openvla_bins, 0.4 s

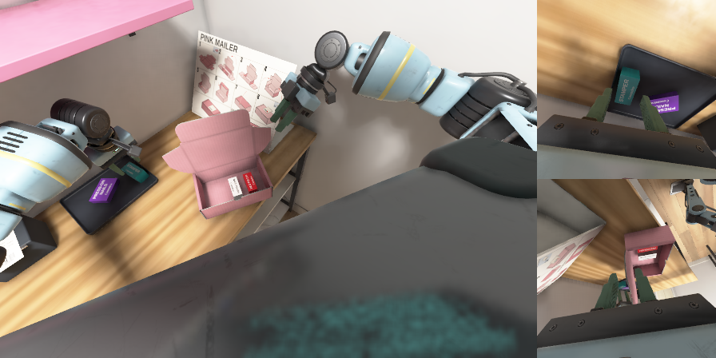R 26 -162 544, -56 58 59, 36 81 -46, 30. L -445 -46 597, -19 41 89, -50 74 -45, 50. Base. Camera 1355, 0 -54 -84

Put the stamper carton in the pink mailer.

128 128 128 128 128 128 70 120 142 160 128 128 128 117 128 128 128
